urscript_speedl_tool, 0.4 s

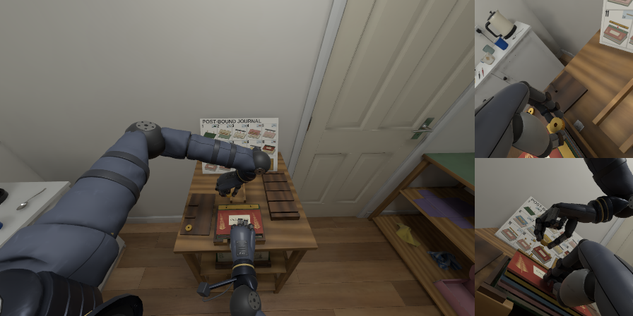R -3 553 283, -2 69 72, -2 -73 69, 0, tips 14 47 121, 23 52 126, 3 51 125, -12 51 121, -28 53 109. L -33 509 406, 0 100 0, 97 0 -24, 17, tips 15 -30 124, 25 -60 125, 5 -63 125, -10 -41 57, -22 -41 51. Base. Camera 631, 0 63 78, 100 0 0

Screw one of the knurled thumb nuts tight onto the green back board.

speedl(in_tool([0.000, 0.000, 0.000, 0.00, 0.00, 0.00]), a=5) # right
rq_move(255) # right
set_thumb([-0.001, 0.005, -0.004]) # right
set_index([0.003, -0.001, -0.001]) # right
set_middle([0.002, -0.002, -0.001]) # right
set_ring([0.000, 0.000, 0.000]) # right
set_little([0.000, 0.000, 0.000]) # right
speedl(in_tool([-0.013, 0.194, 0.012, 0.00, 0.01, 0.23]), a=5) # left
rq_move(249) # left
set_thumb([0.000, 0.000, 0.000]) # left
set_index([0.000, 0.000, 0.000]) # left
set_middle([0.000, 0.000, 0.000]) # left
set_ring([-0.002, -0.003, -0.002]) # left
set_little([-0.001, -0.003, -0.003]) # left
set_base([0.000, 0.000, 0.000])
